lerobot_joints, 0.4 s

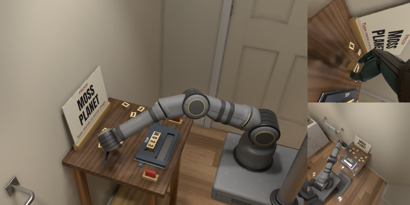R joints -12 63 28 57 107 -81 -115, 587 100 69, -29 -49 -82, 89 -45 -5, 16, tips 13 19 104, 13 58 105, 6 38 53. Torso joints 579. Base. Camera 158 845 1021, 26 -71 -66, -94 -35 1
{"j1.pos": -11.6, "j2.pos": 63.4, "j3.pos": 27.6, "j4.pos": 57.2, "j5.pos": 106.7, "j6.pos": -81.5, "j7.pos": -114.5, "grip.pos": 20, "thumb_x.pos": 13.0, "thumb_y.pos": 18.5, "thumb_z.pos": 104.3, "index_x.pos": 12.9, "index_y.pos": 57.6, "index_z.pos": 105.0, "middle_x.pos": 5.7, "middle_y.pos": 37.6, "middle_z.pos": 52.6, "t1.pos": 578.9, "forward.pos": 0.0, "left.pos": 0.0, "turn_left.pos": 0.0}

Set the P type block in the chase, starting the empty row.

{"j1.pos": -3.4, "j2.pos": 59.9, "j3.pos": 28.5, "j4.pos": 64.1, "j5.pos": 123.9, "j6.pos": -99.2, "j7.pos": -89.4, "grip.pos": 1, "thumb_x.pos": 13.6, "thumb_y.pos": 34.5, "thumb_z.pos": 100.6, "index_x.pos": 14.9, "index_y.pos": 42.2, "index_z.pos": 100.7, "middle_x.pos": 5.7, "middle_y.pos": 37.7, "middle_z.pos": 52.5, "t1.pos": 578.9, "forward.pos": 0.0, "left.pos": 0.1, "turn_left.pos": 0.0}
